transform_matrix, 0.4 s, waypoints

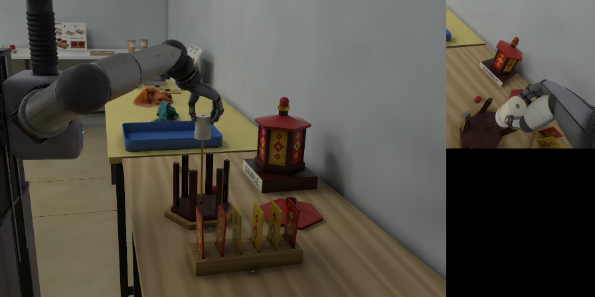R 449 -63 278, -5 24 -97, 97 22 0, 33, tips 13 15 104, 17 61 105, 3 61 105, -10 55 102. Base. Camera 343 -1185 564, 13 94 -31, 99 -13 4
matrix: -0.216 0.975 -0.055 0.449 0.944 0.222 0.242 -0.063 0.248 0.001 -0.969 0.278; gripper: 0.033; thumb: 0.013 0.015 0.104; index: 0.017 0.061 0.105; middle: 0.003 0.061 0.105; ring: -0.010 0.055 0.102
base: 0.000 0.000 0.000

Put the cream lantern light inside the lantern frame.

matrix: -0.216 0.975 -0.048 0.448 0.944 0.221 0.245 -0.063 0.249 0.008 -0.968 0.147; gripper: 0.018; thumb: 0.013 0.025 0.103; index: 0.018 0.055 0.104; middle: 0.003 0.057 0.104
